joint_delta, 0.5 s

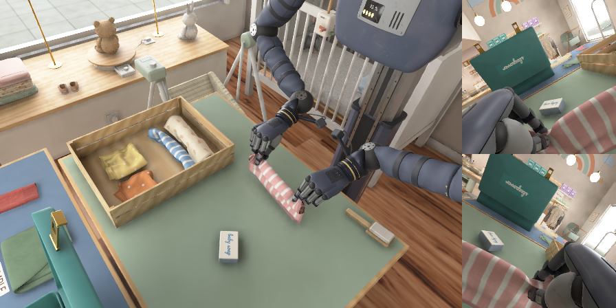R joints 1 36 -71 111 -58 -66 103, 369 -96 897, 50 10 -86, 87 -8 49, 0, tips 16 38 125, 18 54 127, 7 45 63, -10 43 56, -22 42 51. L joints 40 37 -114 109 -46 -74 124, 384 70 896, 46 -25 -85, -87 8 -49, 0, tips 13 -37 125, 17 -50 125, 6 -45 63, -10 -43 56, -22 -42 51. Torso joints 878. Base. Camera 870 332 1604, -46 -51 -72, -77 64 3

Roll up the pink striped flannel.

R478493490477461498530500t501518493i501481493m500500500r500500500l500500500 L471495494484471489513501t504481493i503517493m500500500r500500500l501501501 B500500500
